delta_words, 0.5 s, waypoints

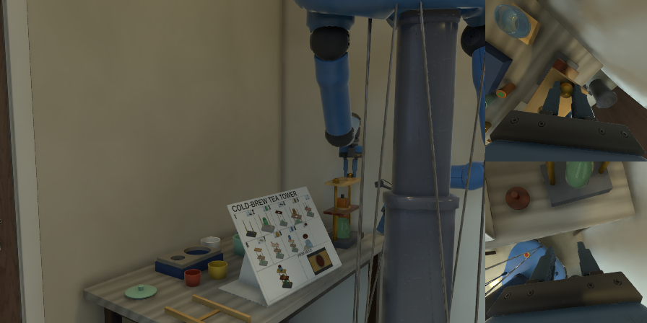R 519 417 1559, -23 89 39, 65 -16 74, 44. L 455 260 1824, 0 100 0, 99 0 -15, 25. Base. Camera 531, 0 11 99, 100 0 0

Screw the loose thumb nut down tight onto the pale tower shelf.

R away 1 tipaway 0 L away 1 cw 1 open 15 B500500500
